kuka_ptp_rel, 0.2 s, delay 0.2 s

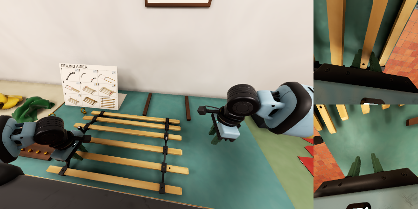R joints 116 47 -97 119 90 -85 -18, 425 -193 157, 0 1 -100, 100 0 0, 32. L joints 116 86 -119 131 73 -70 -42, 313 386 50, -1 -2 -100, -100 0 1, 23. Torso joints 444. Base. Head 8 44. Camera 173 12 561, 71 10 -69, 14 -99 0

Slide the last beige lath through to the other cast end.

L: PTP_REL {A1 -0.08, A2 0.68, A3 0.22, A4 -0.42, A5 0.22, A6 -0.04, A7 -1.14}
L: GRIP(0.1)
